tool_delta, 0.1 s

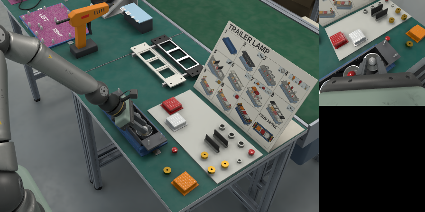R -50 1025 932, 63 77 6, 9 0 -100, 26. Base. Camera 1089, 1 70 71, 100 -1 0

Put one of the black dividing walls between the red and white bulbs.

R525503487500496507500 B500500500
